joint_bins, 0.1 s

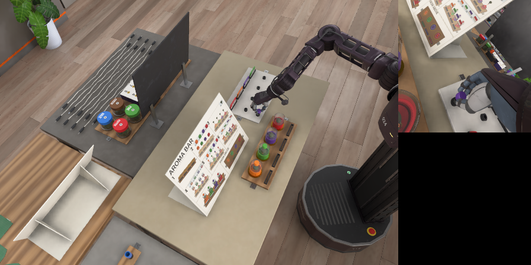R joints 92 61 -113 102 50 -46 64, 542 -277 55, 1 0 -100, 100 -5 1, 12, tips 13 27 104, 21 51 105, 5 53 105, -8 34 50, -18 33 45. Torso joints 665. Base. Camera 798 572 1201, 3 -55 -83, -99 7 -8

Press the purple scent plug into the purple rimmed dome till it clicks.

131 124 132 137 128 116 135 0 128 128 128 128 128 128 128 128 128 128 128 128 128 128 128 128 128 128 128
